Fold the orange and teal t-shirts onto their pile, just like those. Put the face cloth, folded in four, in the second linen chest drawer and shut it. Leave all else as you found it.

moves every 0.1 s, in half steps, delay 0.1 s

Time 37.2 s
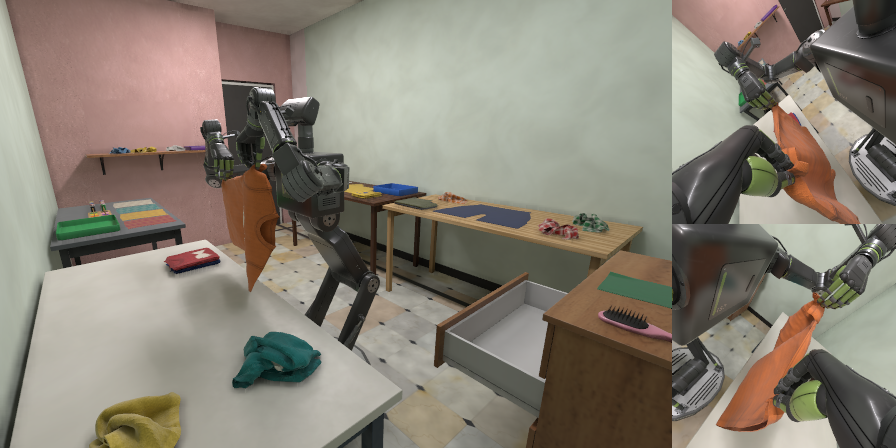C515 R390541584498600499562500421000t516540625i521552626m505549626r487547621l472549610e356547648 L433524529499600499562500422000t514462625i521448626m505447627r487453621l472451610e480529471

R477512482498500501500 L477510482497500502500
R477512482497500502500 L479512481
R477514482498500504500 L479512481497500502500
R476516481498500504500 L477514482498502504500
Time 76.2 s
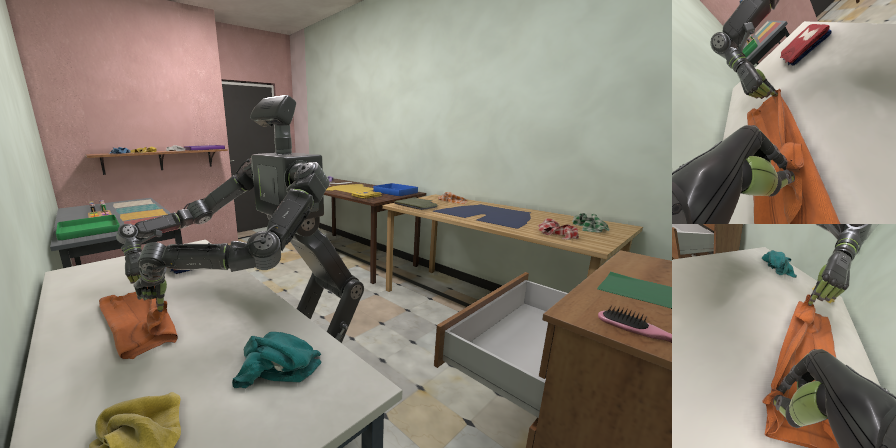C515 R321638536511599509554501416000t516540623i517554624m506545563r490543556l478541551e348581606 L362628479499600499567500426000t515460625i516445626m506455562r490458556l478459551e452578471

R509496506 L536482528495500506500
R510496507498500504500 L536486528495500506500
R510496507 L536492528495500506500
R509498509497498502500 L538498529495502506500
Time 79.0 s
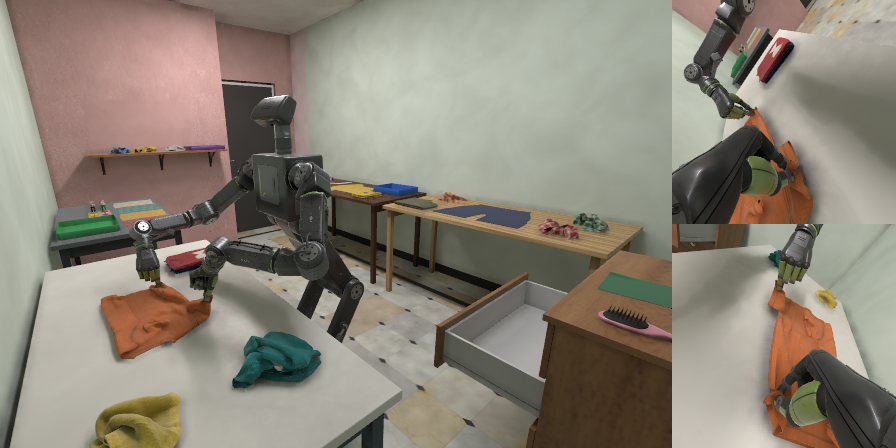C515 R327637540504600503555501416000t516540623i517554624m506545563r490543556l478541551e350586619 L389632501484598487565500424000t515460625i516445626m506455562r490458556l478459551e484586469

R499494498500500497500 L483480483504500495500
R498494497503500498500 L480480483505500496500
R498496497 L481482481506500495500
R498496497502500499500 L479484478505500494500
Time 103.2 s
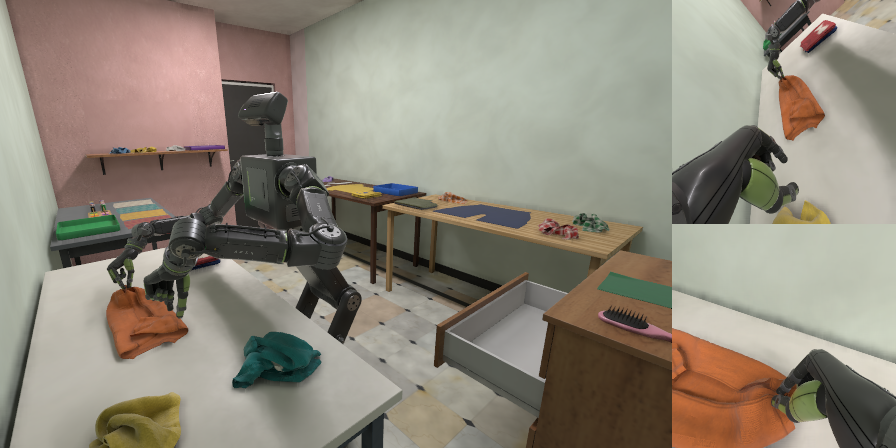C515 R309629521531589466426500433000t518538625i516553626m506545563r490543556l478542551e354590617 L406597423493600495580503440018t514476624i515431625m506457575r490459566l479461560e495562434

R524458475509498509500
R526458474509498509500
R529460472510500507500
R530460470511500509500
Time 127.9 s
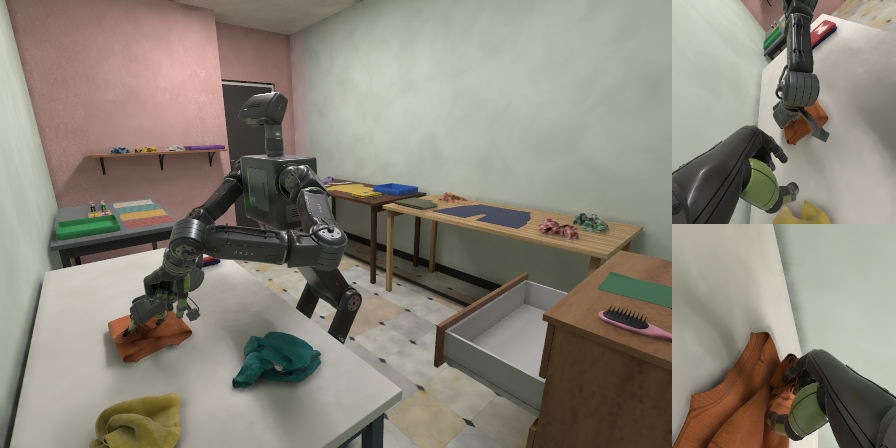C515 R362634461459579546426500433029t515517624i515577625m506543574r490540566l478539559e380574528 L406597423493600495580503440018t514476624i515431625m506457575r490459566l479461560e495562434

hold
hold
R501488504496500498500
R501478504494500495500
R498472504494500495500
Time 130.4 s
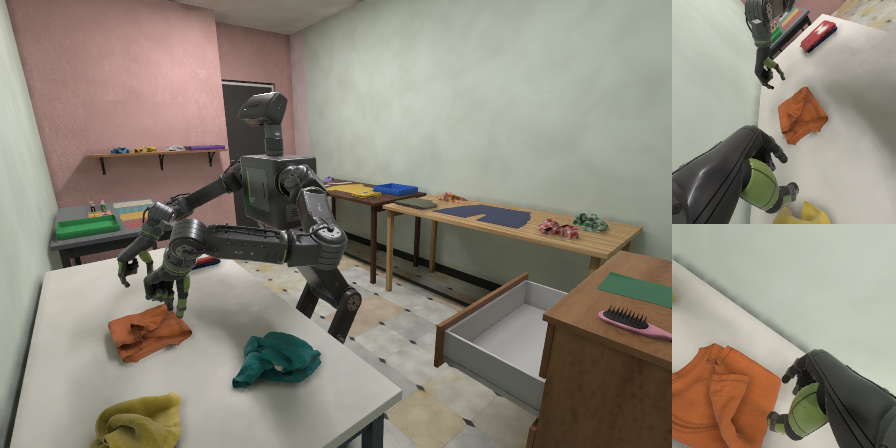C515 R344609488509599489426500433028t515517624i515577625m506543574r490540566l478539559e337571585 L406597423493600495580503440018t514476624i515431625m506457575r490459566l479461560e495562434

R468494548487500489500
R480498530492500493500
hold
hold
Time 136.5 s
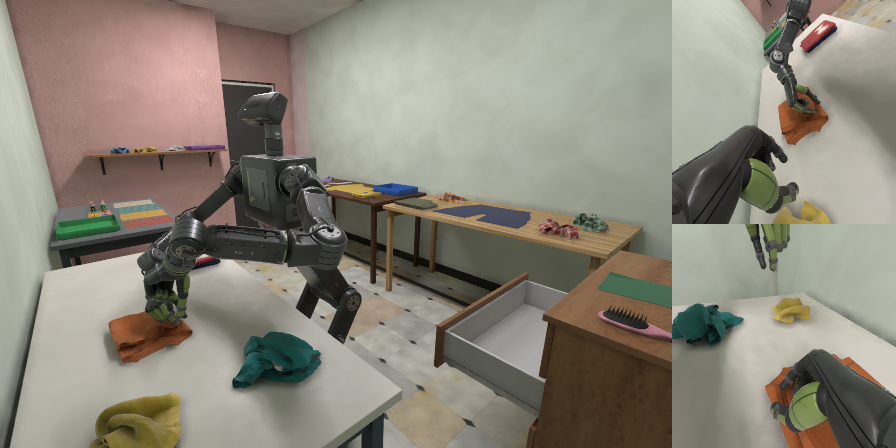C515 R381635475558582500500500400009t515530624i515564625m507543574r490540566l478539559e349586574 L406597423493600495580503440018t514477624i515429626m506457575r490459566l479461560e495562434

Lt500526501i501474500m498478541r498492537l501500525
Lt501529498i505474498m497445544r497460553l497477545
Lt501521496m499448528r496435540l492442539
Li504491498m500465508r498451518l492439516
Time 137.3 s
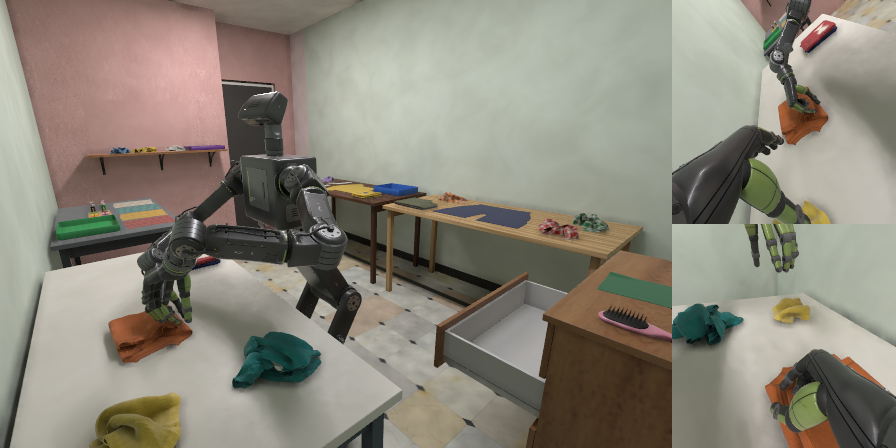C515 R381635475558582500500500400009t515530624i515564625m507543574r490540566l478539559e349586574 L406597423493600495580503440096t515513623i521395625m504395626r487396622l472399604e495562434

R500486503500500503500 L500498503t500490502i500506501m500505500r500505499l500506503
R501476504499498506500 Lt500484502i500512501m500511500r500512500l500511505
R502470506500498507500 L498498504500500497500t500485501m500511500r500511500l500511504
R502470506500498507500 L496498505500502497500t500490500i500507499m500511500r500512500l500511502
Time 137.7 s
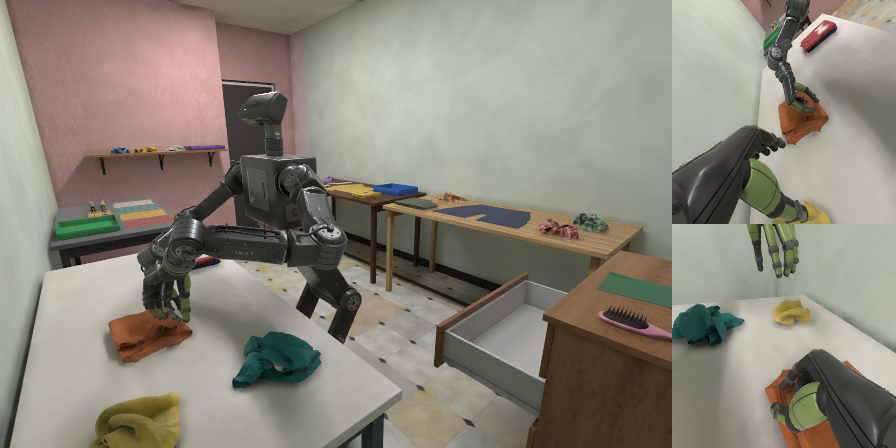C515 R381632475555583500501499400009t515530624i515564625m507543574r490540566l478539559e348585575 L406598423493600495580502440081t515500625i521406627m504402625r487403622l473407608e495562434

R499468506500496507500 L495498506t500491499i500507499m500512500r500511500l500513501
R500466507500496507500 L493498508502502499500t500489500i500510500m500512500r500511500l500512500
R501466509500496507500 L493498508t500489500i500510500m500512500r500512500l500504500
R500468510499496508500 L491498509t500489500i500511500m500512500r500512500l500503500
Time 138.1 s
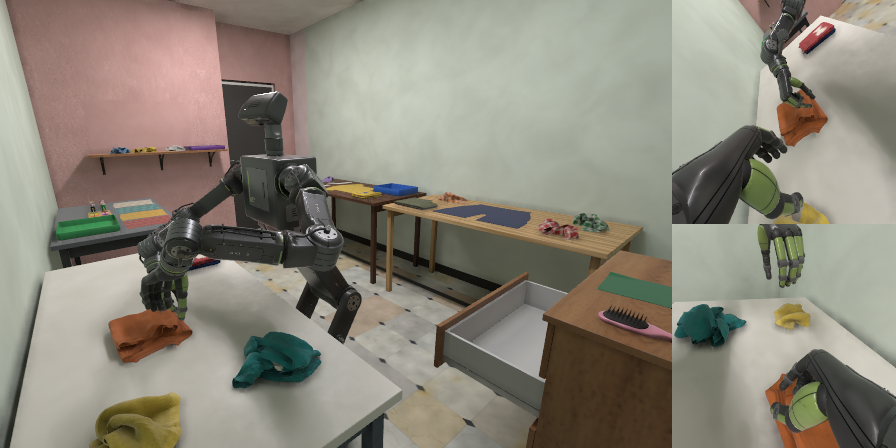C515 R381625476551586502504500400009t515530624i515564625m507543574r490540566l478539559e345582575 L405598423494600496579502439056t515488625i521416626m504417626r487416622l473423609e493563434

R499470513499496508500 L488500511499502498500t500497500i500510500m500505500r500505500l500502500
R499470513500496510500 L488500514500502497500t500498500i500505500m500505500r500504500
R499474513500496510500 L486500515t500498499i500502499m500502499
R499478516500496510500 L485500516502502499500t501487498i500506499m500505499
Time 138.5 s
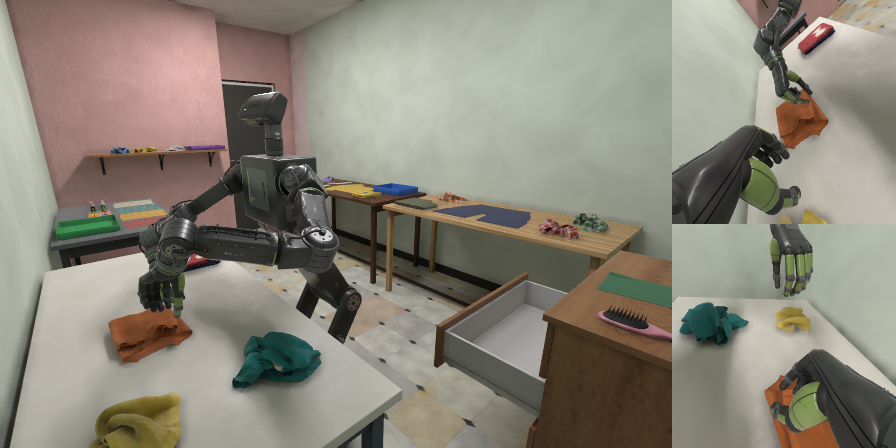C515 R380619478544590503507500400009t515530624i515564625m507543574r490540566l478539559e343578576 L402598425496600496578501438040t515481625i521426626m504426626r487425622l473425609e491564434

R495480524499496508500 L483500517t500496500i500504500m500501500
R490480530499494508500 L481500519502502499500t500490498i500507499m500503499
R484480539499494508500e482480530 L479502523t499505501i501497501m500499501
R479480550499494508500 L478502524500502497500
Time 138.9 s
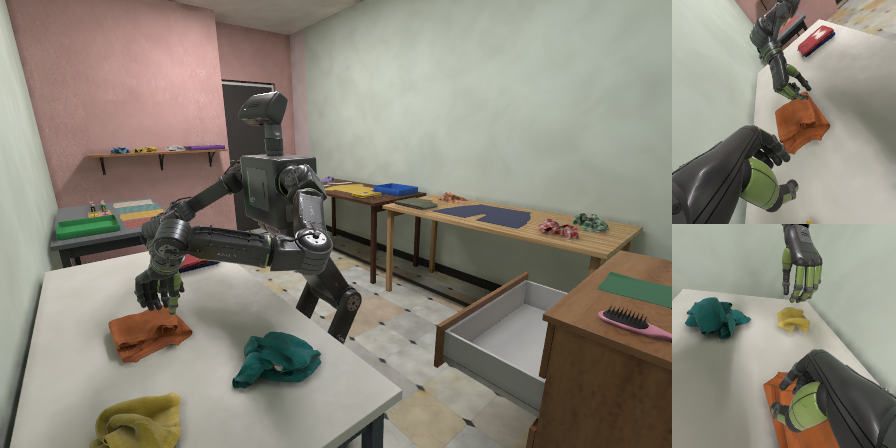C515 R378615483538592504510500401009t515530624i515564625m507543574r490540566l478539559e340575579 L398599429497600498577501437026t515472623i521433625m504429624r487427622l473425609e487565433

R475482560499492508500 L476502525i500496500
R471482566499492508500 L474502526502502499500
R466484572499492508500 L474504529
R461484578499494508500 L472504530500502497500
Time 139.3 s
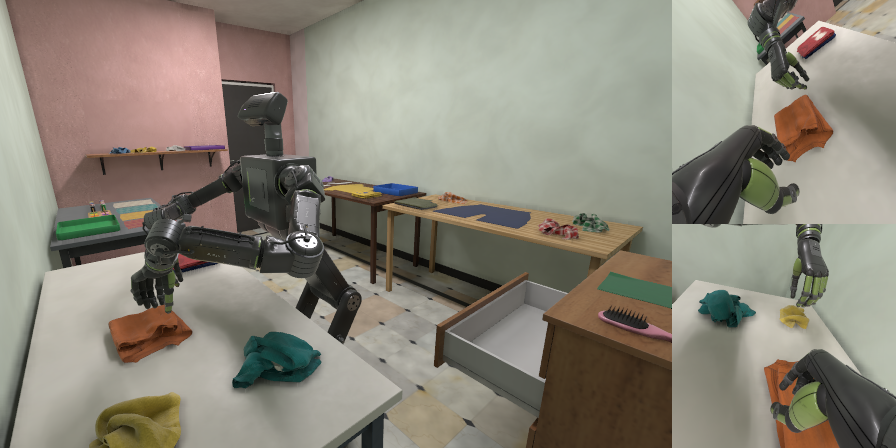C515 R373612494532595504515499401009t515530624i515564625m507543574r490540566l478539559e337571590 L394600433498600499577501436035t515478624i521428625m504428626r487427622l473425609e482567434

R459484582499494508500 L471504531500502497500
R458486585498492511500 L468506531502502499500
R457488583498492511500 L468506531502502499500
R457488581499492508500 L469506532
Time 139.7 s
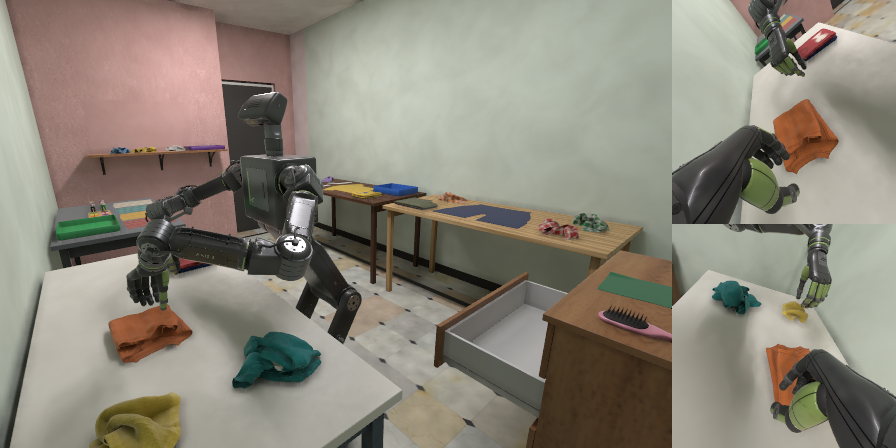C515 R363609513524597504520499402009t515530624i515564625m507543574r490540566l478539559e336566608 L386602440500600500576500434035t515478624i521428625m504428626r487427622l473425609e475569434

R459490577499492508500e512466571 L464508536500504500500
R460492571500492510500e513464565 L457510543
R462494563500494510500 L447514553500504500500
R466496555499494508500 L440516561500504500500
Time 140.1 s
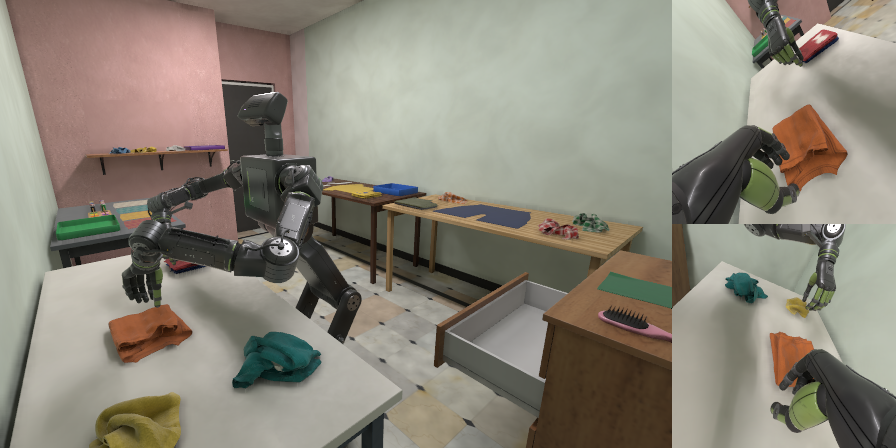C515 R353608529516599504526500403009t515530624i515564625m507543574r490540566l478539559e339558624 L378604449500600500574500433035t515478624i521428625m504428626r487427622l473425609e467571436

R468498548500496507500 L435520567500504500500
R469498542499498506500 L435524570498504501500e434510526
R472500540499498506500 L434526573500504503500
R476502538 L436524569501504502500
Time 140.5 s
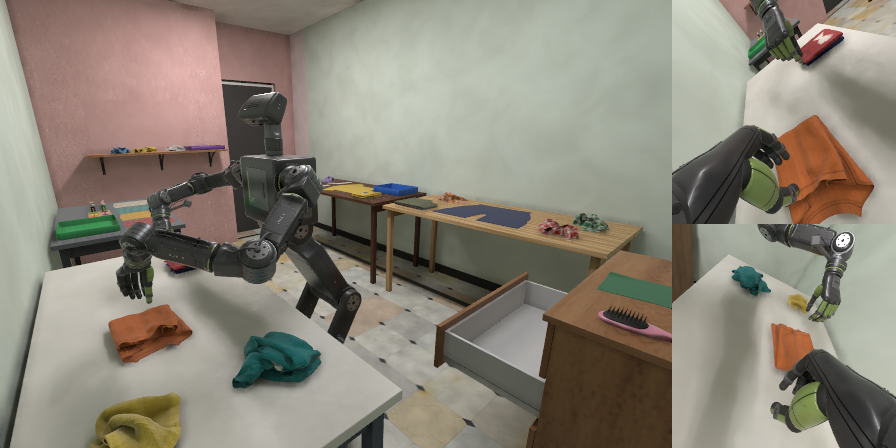C515 R345608539512599503528500404009t515530624i515564625m507543574r490540566l478539559e342554633 L363609463501600499572499430035t515478624i521428625m504428626r487427622l473425609e453574441

R476502535500498503500 L442526562
R475502533499498506500 L448526558500504500500
R478502531 L457526549
R481502531498500504500 L465524540500504503500
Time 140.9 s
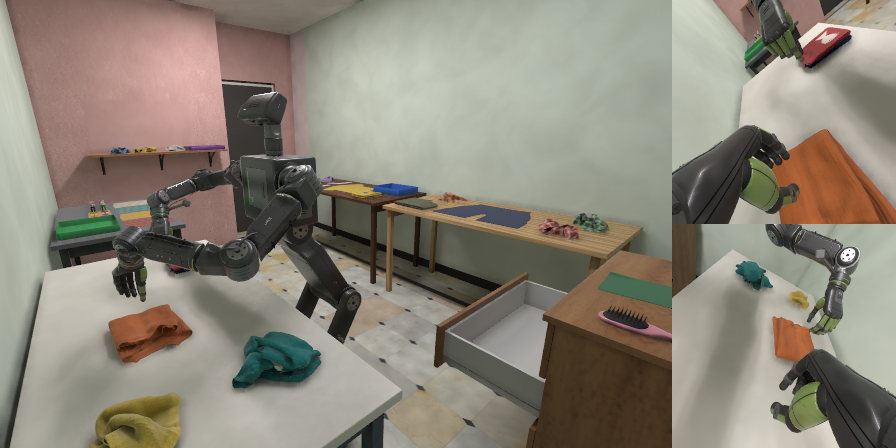C515 R339609547508600503529500404009t515530624i515564625m507543574r490540566l478539559e345550639 L350615477501600500570499428035t515478624i521428625m504428626r487427622l473425609e440577449

R481504529498500504500 L474524529
R483506527499498506500 L482524523
R483506525 L487524519
R485506523500500503500 L487522517
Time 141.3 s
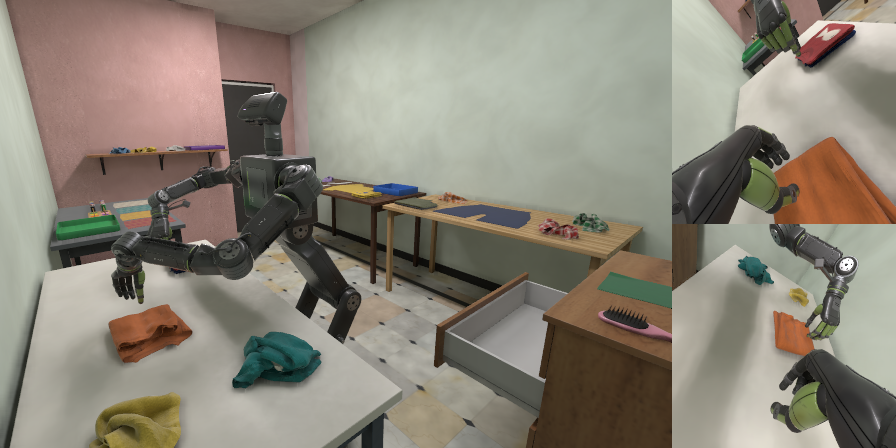C515 R335610553505600501530500405009t515530624i515564625m507543574r490540566l478539559e348547643 L345621483500600500569500427035t515478624i521428625m504428626r487427622l473425609e433578455

R487506522500500503500 L487522517
R487506519500498503500 L489522515
R489506518498498504500 L491522511
R490506517499500506500 L493522508
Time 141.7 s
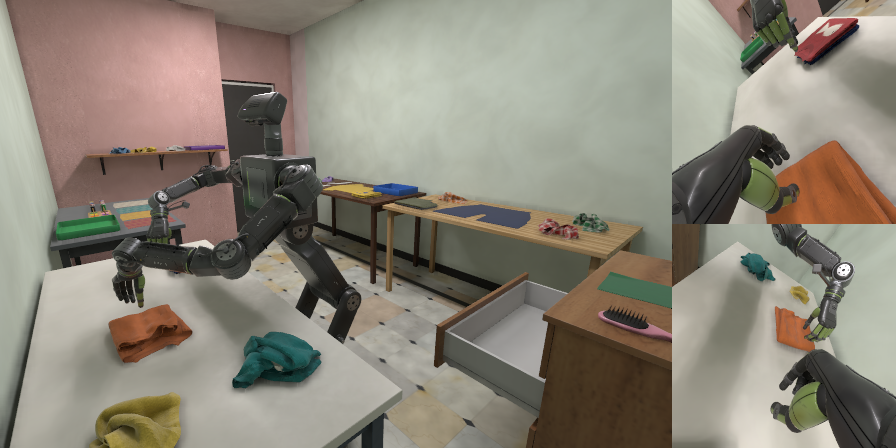C515 R331612558503600501531500405009t515530624i515564625m507543574r490540566l478539559e350546645 L342627487500600500569500427035t515478624i521428625m504428626r487427622l473425609e431580459

R492508516 L496520508
R492508513500500503500 L499520506
R494506512500498503500 L501518504
R495506511500498503500 L501516502
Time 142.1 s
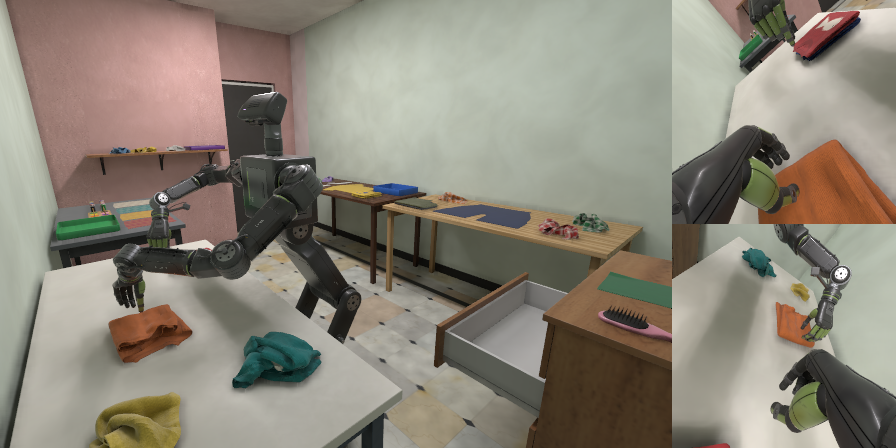C515 R328614561501600500531500405009t515530624i515564625m507543574r490540566l478539559e351545647 L340632488500600500569500427035t515478624i521428625m504428626r487427622l473425609e429581461

R499504506 L501508502500500500500
R501500502
hold
hold
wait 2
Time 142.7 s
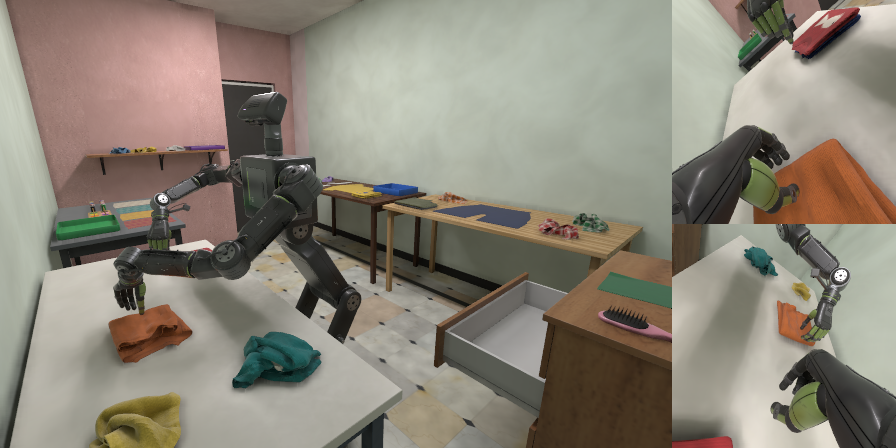C515 R328615562500600500531500405009t515530624i515564625m507543574r490540566l478539559e351544647 L340634488500600500569500427035t515478624i521428625m504428626r487427622l473425609e429582462

R503496498
R505496496 L503498498
hold
R503498498
hold
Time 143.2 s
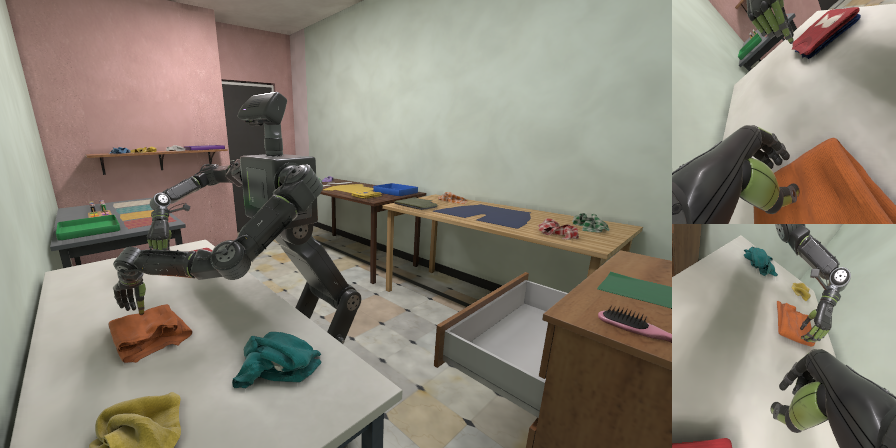C515 R328615562500600500531500405009t515530624i515564625m507543574r490540566l478539559e351545647 L340634488500600500569500427035t515478624i521428625m504428626r487427622l473425609e429582462

hold
L498500507t500495500i500503501m500506500r500506500l500504500
L492504513500502500500
L491510514500504500500i500504500r500505500l500504500
L492514513501504502500t500496499m500502499l500503500
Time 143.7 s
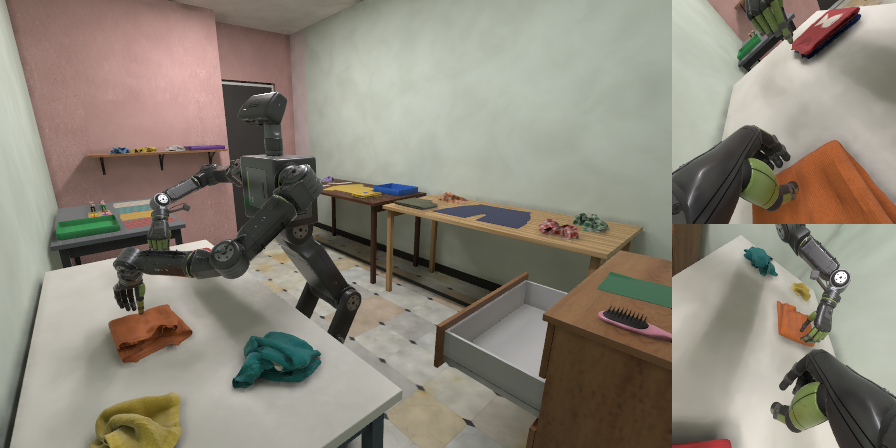C515 R328615562500600500531500405009t515530624i515564625m507543574r490540566l478539559e351545647 L339634489500600500568499427029t515475625i521430626m504432626r487431622l473428609e428582464

L498516507t500499500i500503500
L501518502
L503518498
L504514499
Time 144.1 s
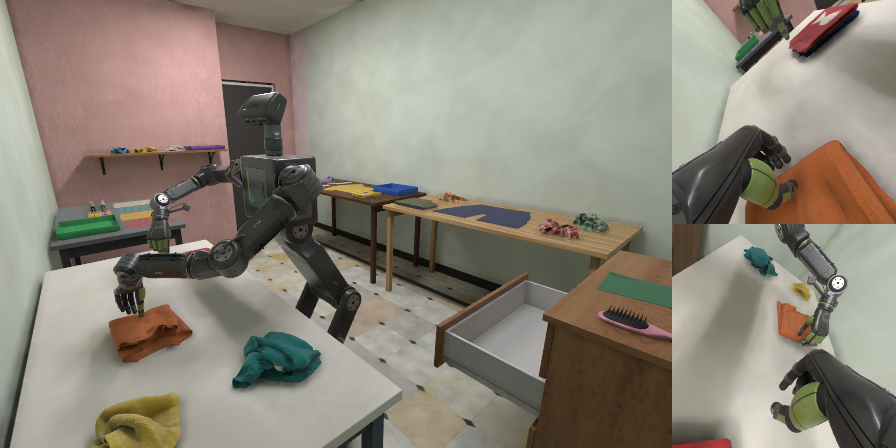C515 R328615562500600500531500405009t515530624i515564625m507543574r490540566l478539559e351545647 L338638491500600500567500426023t515472624i521434626m504434625r487433622l473431609e426583466

L503508500
hold
hold
hold
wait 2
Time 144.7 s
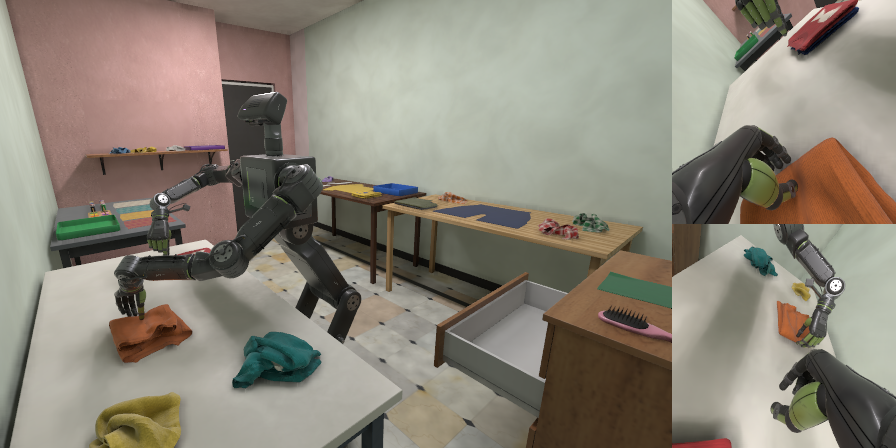C515 R328615562500600500531500405009t515530624i515564625m507543574r490540566l478539559e351545647 L338641491500600500567500426023t515473624i521434626m504434625r487433622l473431609e426583467

hold
L504502499
L504506499
L504508499
L503508500
L503506500
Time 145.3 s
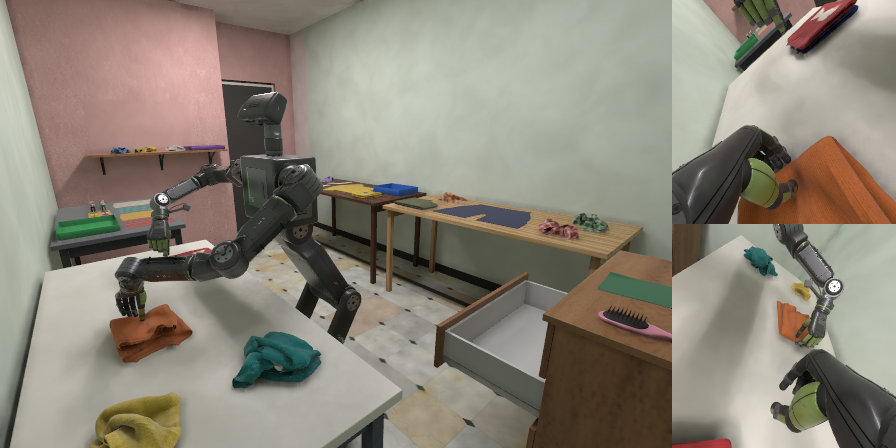C515 R328615562500600500531500405009t515530624i515564625m507543574r490540566l478539559e351545647 L338642491500600500567500426023t515473624i521434626m504434625r487433622l473431609e426584468

L504506499
hold
Lt501500500
L503504500
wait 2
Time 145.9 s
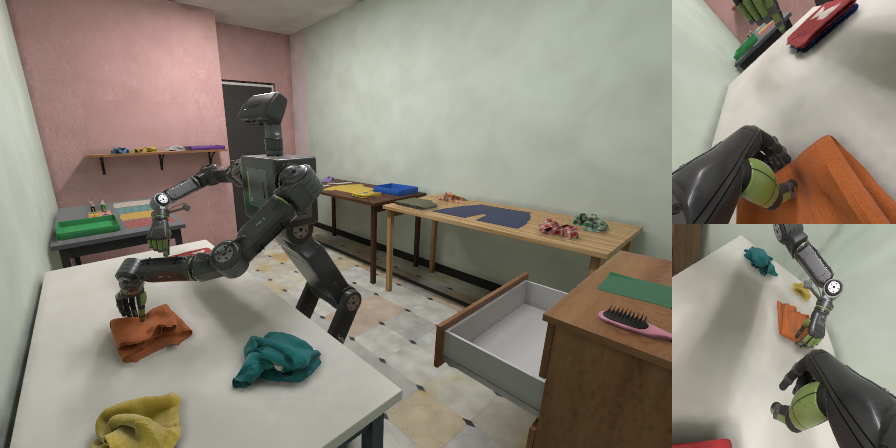C515 R328615562500600500531500405009t515530624i515564625m507543574r490540566l478539559e351545647 L338642491500600500567500426023t515473624i521434626m504434625r487433622l473431609e426584468

L504502499t501500500
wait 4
Lt500499501i500504500m500502501r500503500l500502500
L504504499t500496500i500506499m500504500r500506500l500505500
L506504498i500507499m500505500l500505500
L508504497t500494500i500506500m500505500r500506500l500506500
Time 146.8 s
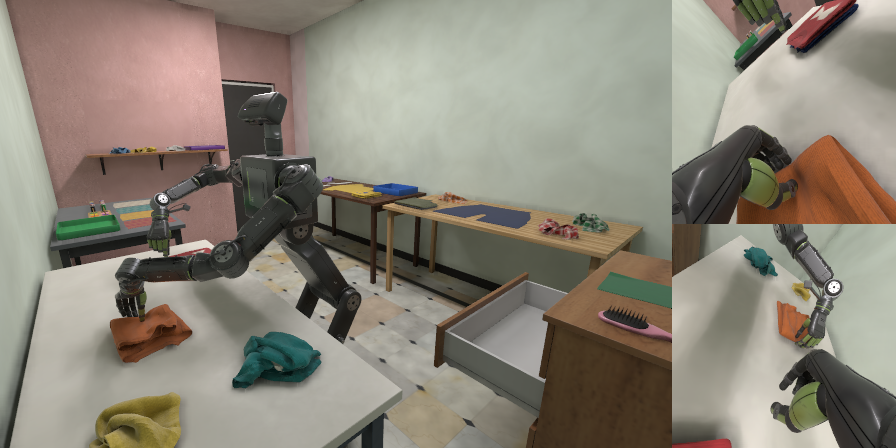C515 R328615562500600500531500405009t515530624i515564625m507543574r490540566l478539559e351545647 L338642491500600500567500426020t515472625i521437626m504436625r487436622l472433609e426584468

Lm500505500r500506500l500506500
L505504496t500495500i500505500m500505500r500506500l500506500
L506504495t500493500i500506500m500505500r500506500l500506500
L506504495t500493500i500506500m500505500r500506499l500506500
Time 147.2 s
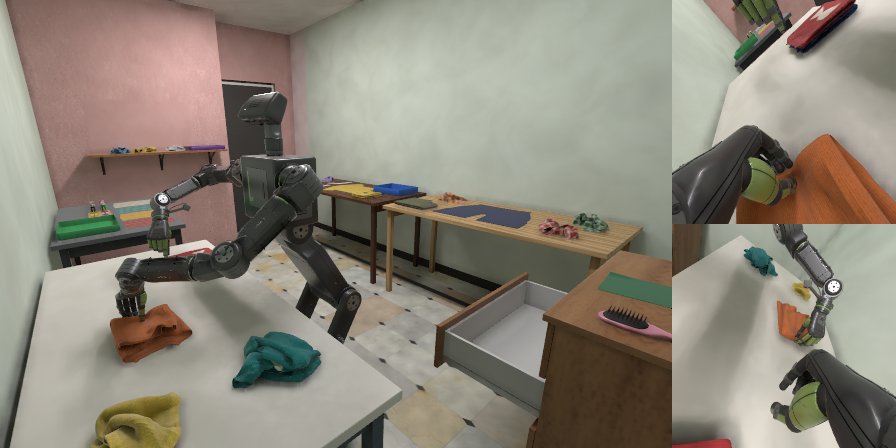C515 R328615562500600500531500405009t515530624i515564625m507543574r490540566l478539559e351545647 L338642491500600500567500426011t515469625i521443626m504442625r487443622l472441609e426584467

L506504495i500507499m500506499r500506499l500506500
Lt501499499i500507498m500506499r500506499l500506500
L506504495m500506500r500505500
Lm500506500
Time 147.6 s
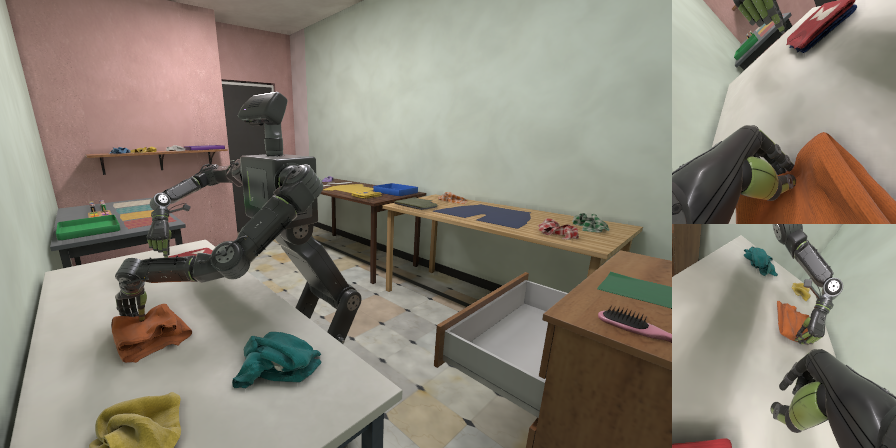C515 R328615562500600500531500405009t515530624i515564625m507543574r490540566l478539559e351545647 L339642490500600500567500426002t515465625i521449626m504447626r487450622l472448610e427584467

Lt501486496i499506498m501502498
Lt503471489i499513494m501505495
Lt505459480i498520490m501509493l501501500
Lt505460479
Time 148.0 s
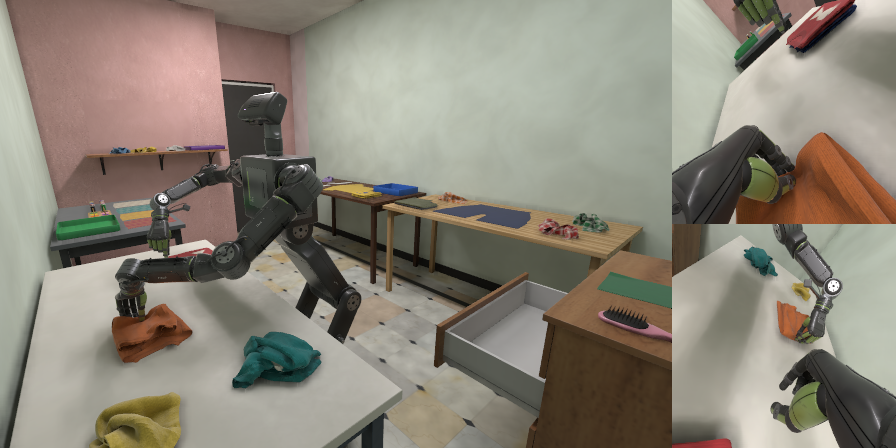C515 R328615562500600500531500405009t515530624i515564625m507543574r490540566l478539559e351545647 L339642490500600500567500426000t515464625i522450625m504449625r487452622l472450610e427584467

hold
Lt506462479i497522489
Lm503511495
hold
Lt507462479
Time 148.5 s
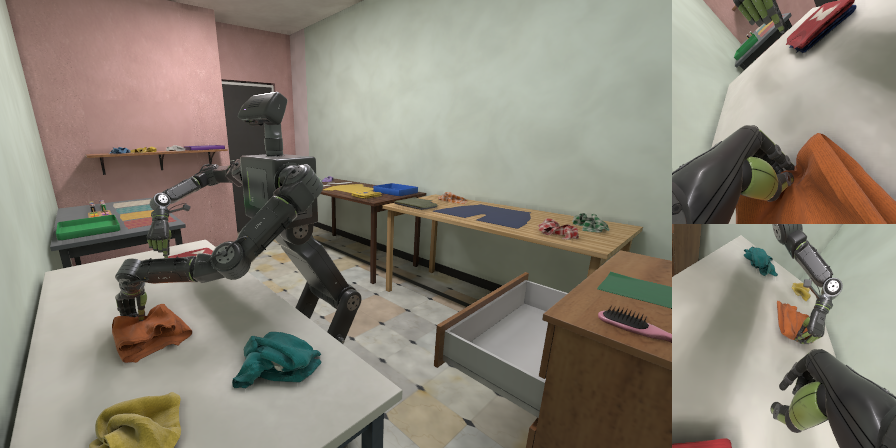C515 R328615562500600500531500405009t515530624i515564625m507543574r490540566l478539559e351545647 L339642490500600500567500426000t513461624i521449626m502449625r487452622l473451610e427584467

Lm502511494
L506496498
L506484498
L506474495
L508466494
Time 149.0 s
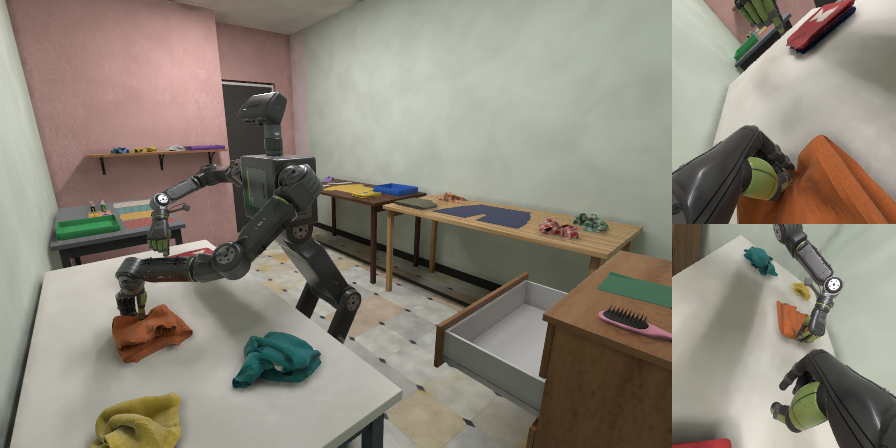C515 R328615562500600500531500405009t515530624i515564625m507543574r490540566l478539559e351545647 L339640489500600500567500426000t513461624i521449626m501449625r487453622l473451610e428584466

L510464493
L510460493
L511458492499500498500
L512456489
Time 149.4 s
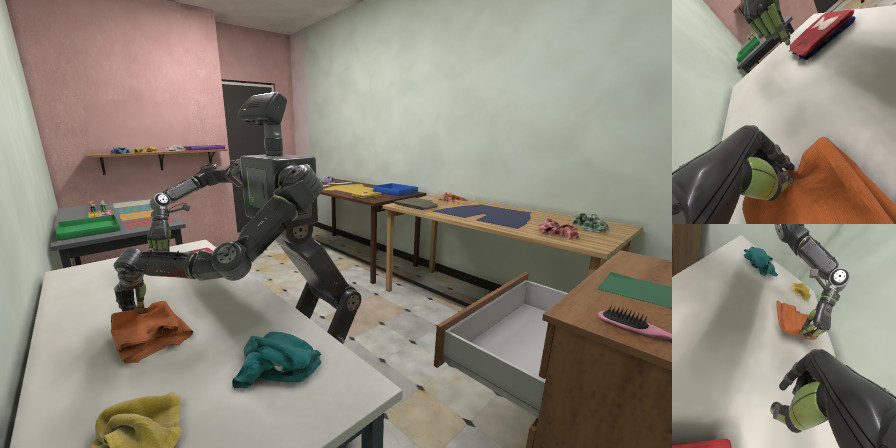C515 R328615562500600500531500405009t515530624i515564625m507543574r490540566l478539559e351545647 L341633488500600500567500426000t513461624i521449626m501450625r487453622l473451610e429583463

L513456488
L515454487
L517456485
L518456484
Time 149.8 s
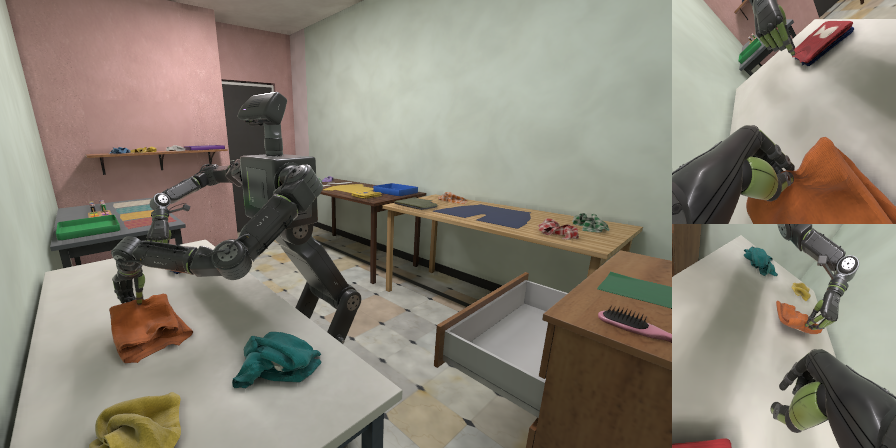C515 R328615562500600500531500405009t515530624i515564625m507543574r490540566l478539559e351545647 L343624485500600500567499426000t513461624i521449626m501450625r487453622l473451610e431580458

L520456483
L521458482
L519462481
L519464481
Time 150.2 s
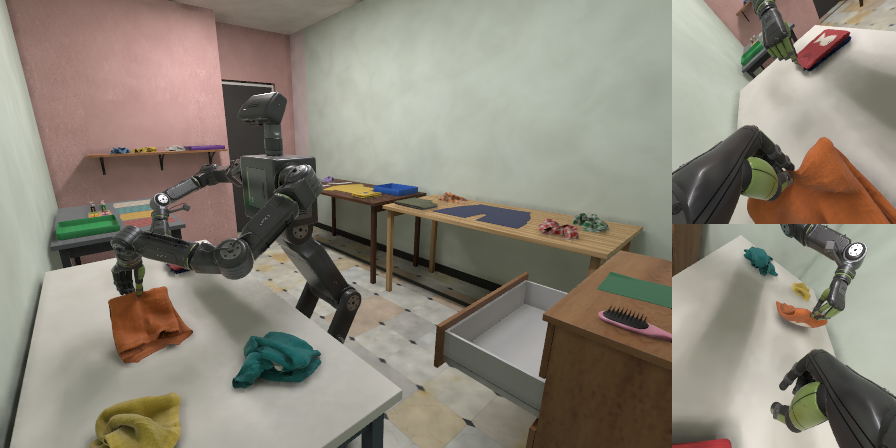C515 R328615562500600500531500405009t515530624i515564625m507543574r490540566l478539559e351545647 L347615481500600500567499426000t513461624i521449626m501450625r487453622l473451610e434578454

L520466483
L518470484
L513480491
L506490495
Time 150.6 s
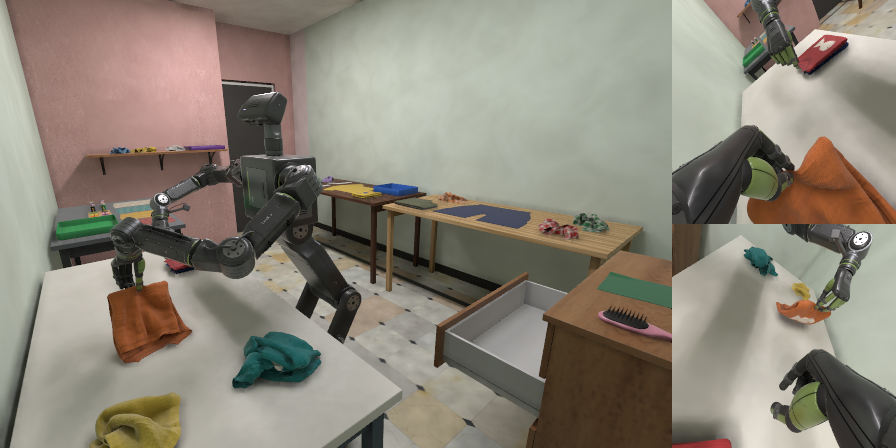C515 R328615562500600500531500405009t515530624i515564625m507543574r490540566l478539559e351545647 L350609478500600500567500426000t513461624i521449626m501450625r487453622l473451610e437575450

hold
hold
hold
hold
hold
hold
L503498500
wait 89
R502494499 L506484495
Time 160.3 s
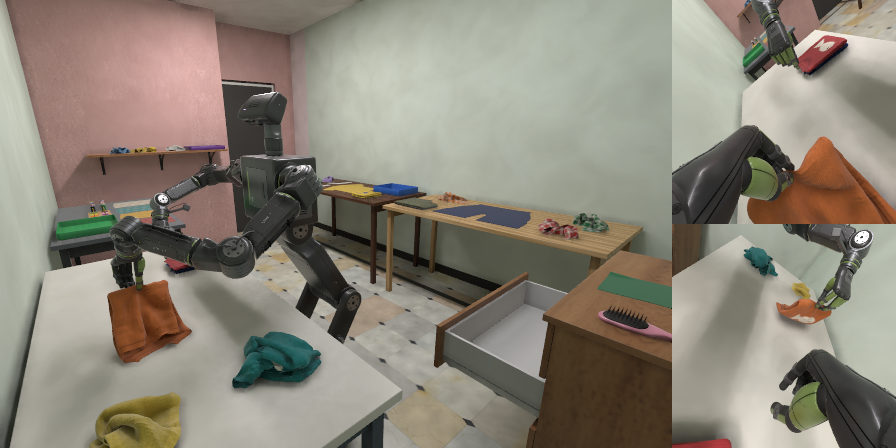C515 R328615562500600500531500405009t515530624i515564625m507543574r490540566l478539559e351545647 L351608477501600500567499426000t513461624i521449626m501450625r487453622l473451610e437575450

R499492496 L510470493501498502500
R500490493497500500500 L513460491
R500490493 L513458491501498502500
R498488494 L512458489501498502500
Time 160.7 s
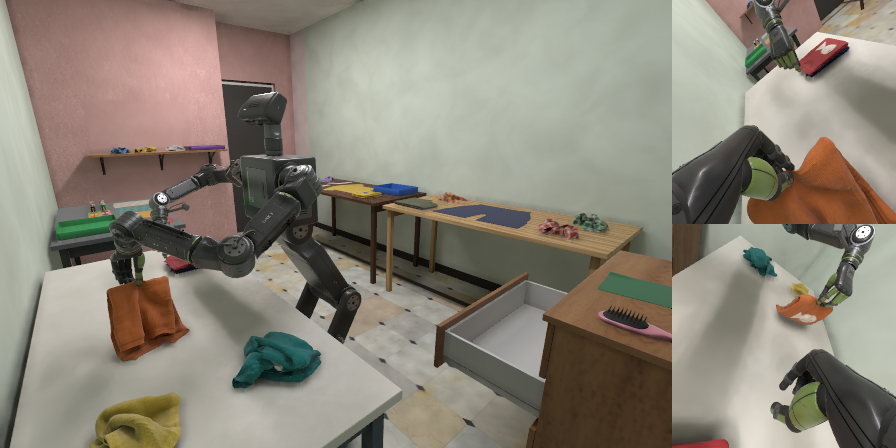C515 R327614561500600500531500405009t515530624i515564625m507543574r490540566l478539559e351545647 L351604476500600500568500426000t513461624i521449626m501450625r487453622l473451610e438574448

R498488494500498500500 L513458488501498502500e505478484
R498488494497498500500 L513456488501498502500
R499488491 L515454489501498502500
R497488492 L513454488
